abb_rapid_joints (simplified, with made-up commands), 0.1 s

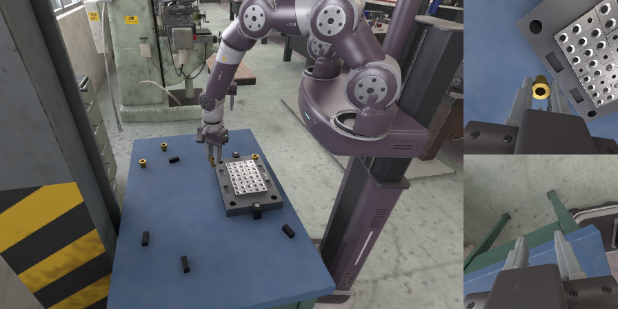R joints 36 40 57 50 0 32 54, 411 -445 90, 0 0 -100, -100 1 0, 39. L joints -25 42 39 75 0 24 -96, 434 14 107, 0 0 -100, -86 51 0, 24. Torso joints 831. Base. Camera 352 756 649, 2 -82 -58, -100 -4 2
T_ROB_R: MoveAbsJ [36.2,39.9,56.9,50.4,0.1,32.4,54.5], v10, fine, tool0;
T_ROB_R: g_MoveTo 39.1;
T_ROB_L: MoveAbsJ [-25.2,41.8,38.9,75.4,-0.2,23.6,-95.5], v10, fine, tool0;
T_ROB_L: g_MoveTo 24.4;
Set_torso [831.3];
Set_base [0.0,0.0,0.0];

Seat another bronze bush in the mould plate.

T_ROB_L: MoveAbsJ [-25.2,41.8,38.8,75.4,-0.2,23.6,-95.5], v150, fine, tool0;
T_ROB_L: g_MoveTo 0.0;
Set_base [1.2,-23.5,6.3];
